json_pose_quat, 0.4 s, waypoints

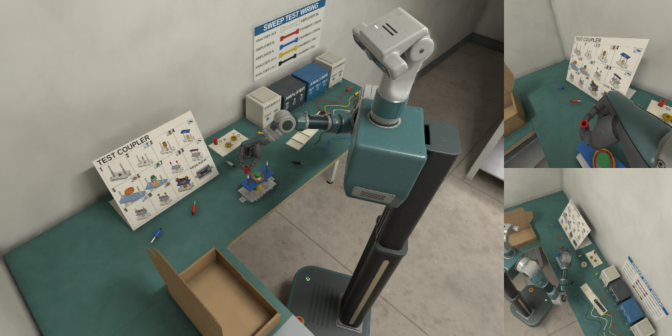R 449 -115 168, 0 67 -74, 100 0 0, 5, tips 15 32 124, 16 60 125, 7 45 63, -10 42 56, -22 42 51. Base. Camera 167 746 1113, 20 -66 -72, -96 -29 0
{"arm": {"position": [0.449, -0.115, 0.168], "rotation": [0.255, -0.660, -0.659, -0.255], "gripper": 0.005, "thumb": [0.015, 0.032, 0.124], "index": [0.016, 0.060, 0.125], "middle": [0.007, 0.045, 0.063], "ring": [-0.010, 0.042, 0.056], "little": [-0.022, 0.042, 0.051]}, "base": [0.000, 0.000, 0.000]}

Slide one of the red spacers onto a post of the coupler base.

{"arm": {"position": [0.445, -0.115, 0.155], "rotation": [0.256, -0.662, -0.657, -0.252], "gripper": 0.000, "thumb": [0.015, 0.040, 0.122], "index": [0.017, 0.052, 0.123], "ring": [-0.010, 0.042, 0.057], "little": [-0.021, 0.042, 0.051]}}
